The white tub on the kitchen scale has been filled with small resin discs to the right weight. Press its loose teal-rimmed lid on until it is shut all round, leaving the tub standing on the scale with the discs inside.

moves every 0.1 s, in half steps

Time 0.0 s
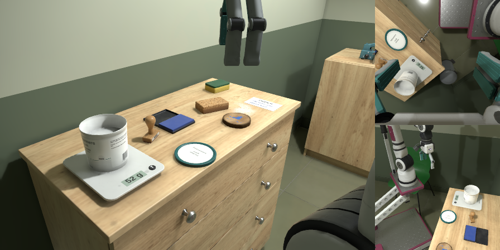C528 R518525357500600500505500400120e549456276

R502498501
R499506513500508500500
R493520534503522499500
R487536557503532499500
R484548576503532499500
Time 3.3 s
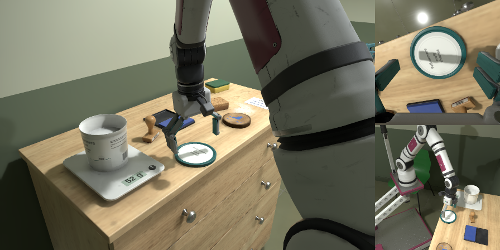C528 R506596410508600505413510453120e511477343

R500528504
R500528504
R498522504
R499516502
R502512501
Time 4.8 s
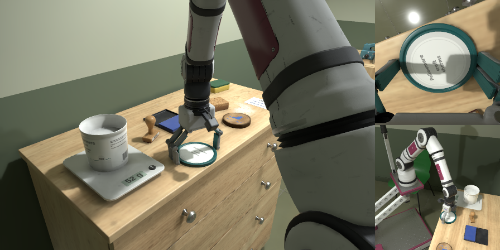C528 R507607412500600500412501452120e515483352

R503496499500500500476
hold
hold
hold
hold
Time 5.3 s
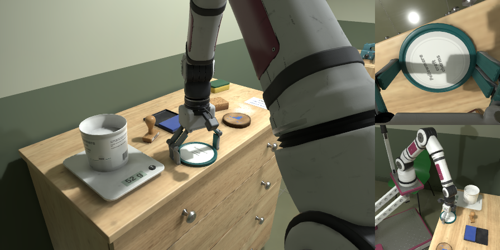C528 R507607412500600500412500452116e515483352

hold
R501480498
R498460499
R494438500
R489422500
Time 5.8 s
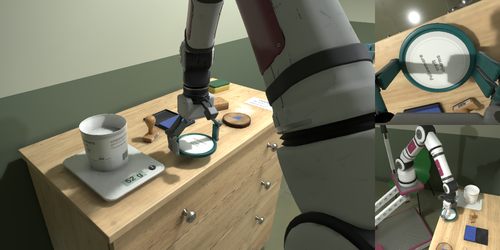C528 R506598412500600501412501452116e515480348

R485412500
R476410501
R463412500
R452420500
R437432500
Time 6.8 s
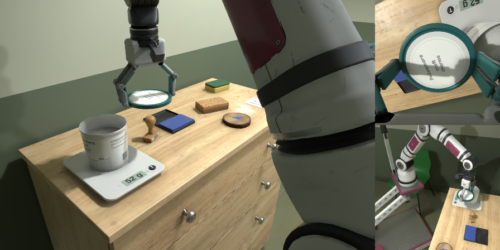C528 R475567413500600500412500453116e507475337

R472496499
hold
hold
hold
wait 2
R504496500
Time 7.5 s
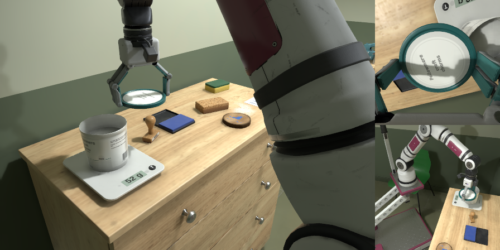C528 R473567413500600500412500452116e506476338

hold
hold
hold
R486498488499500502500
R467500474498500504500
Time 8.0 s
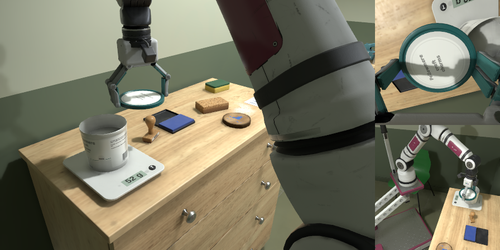C528 R470567412499600500412499452116e506476338

R452502463498500504500
R444502458498500504500
R442504457498500504500
R448504459498500506500
R457508467496500505500
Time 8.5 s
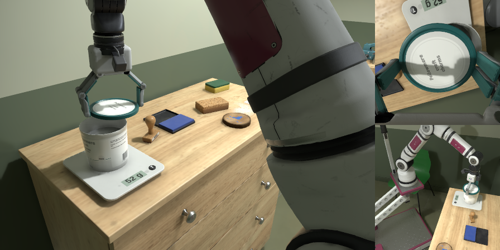C528 R456569401495600498412495453116e501476333

R467512474498500506500
R481516484498500506500
R491514490
R499516497499500502500
R501516498
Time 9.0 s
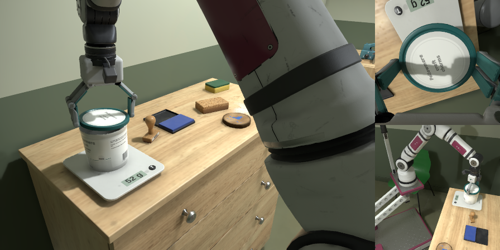C528 R452574398493600496412492453116e499477334

R500510496
R497502492
R495498496
R496496500501500498500
R497498501502500494500
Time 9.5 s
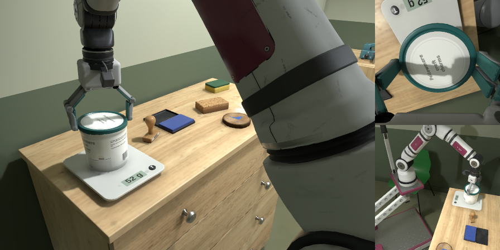C528 R450576398494600496412493453116e498478334

R499500497505500493500
R503500499506500491500
R503500499506500491500
hold
hold
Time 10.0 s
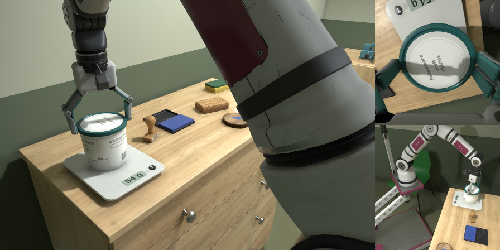C528 R450576398500600500412500453116e495478332

hold
R503496499
hold
R503502499
R503506499
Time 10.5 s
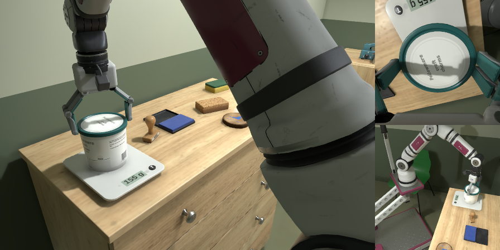C528 R450577398500600500412500453116e495478332

R501508498
R501514498
R503518499
R503518499
R503520499
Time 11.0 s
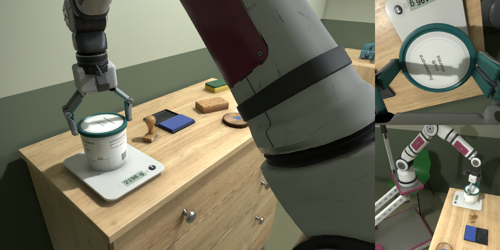C528 R450577398500600501412500453116e495479333

hold
hold
R503510499
R503500499498500499510
hold
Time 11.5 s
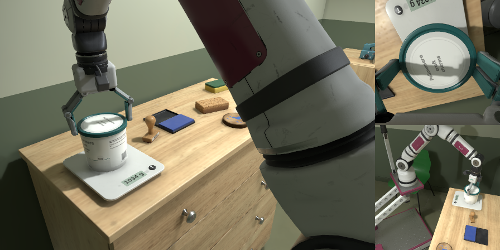C528 R450577398501600500412500453120e495479333

R503496499
R501480498
R501464498
R504448495
R507436492
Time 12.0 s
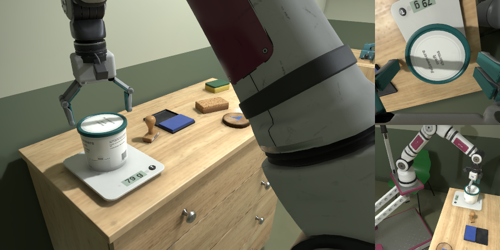C528 R450569397500600500412500453120e496477331

R512426486
R516424481
R516436481
R515450484
R508472490
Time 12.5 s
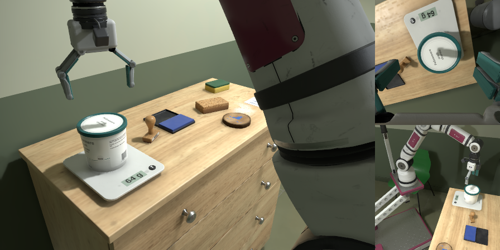C528 R454553393500600500412500453120e502470324

hold
hold
hold
R503496499
hold
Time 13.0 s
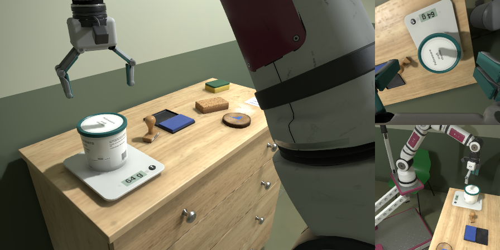C528 R454553393500600500412500453120e503470324

hold
hold
hold
hold
hold
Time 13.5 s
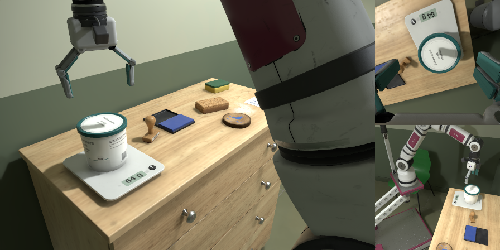C528 R454553393500600500412500453120e503470324

done
